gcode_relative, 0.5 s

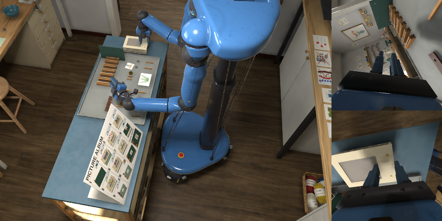R 385 -389 60, 0 0 -100, -100 9 0, 43. L 530 26 136, 58 -80 -18, 30 41 -86, 22. Base. Camera 155 1089 1510, 3 -54 -84, -100 -6 1

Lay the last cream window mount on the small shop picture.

T1 G91 G1 X-0.6 Y1.1 Z-19.0 A0.0 B0.1 C0.4 S56.1
